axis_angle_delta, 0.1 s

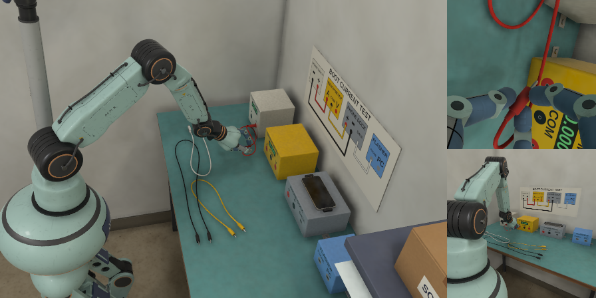R 616 235 60, 73 14 -67, 67 -34 66, 13, tips 0 -15 146, 15 8 145, -9 7 146. Base. Camera 220 -968 1119, 19 74 -65, 97 -23 2

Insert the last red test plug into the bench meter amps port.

position: 0.6 0.0 -0.3; rotation: 0.60 -0.15 -0.78 9.0; gripper: 0.0; thumb: 0.0 0.3 -0.1; index: -0.1 -0.1 0.0; middle: 0.3 -0.4 -0.2
base: 0.0 0.0 0.0
